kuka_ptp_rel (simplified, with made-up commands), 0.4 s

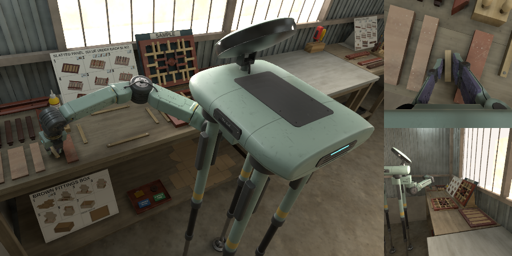R joints -36 103 -97 71 -100 88 91, 526 618 30, 41 12 -91, 27 -96 0, 22. Torso joints 579. Base. Camera -417 611 861, 62 -47 -63, -52 -84 11

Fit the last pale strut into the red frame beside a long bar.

PTP_REL {A1 0.01, A2 -0.05, A3 -0.03, A4 0.02, A5 -0.03, A6 -0.04, A7 0.00}
GRIP(0.0)
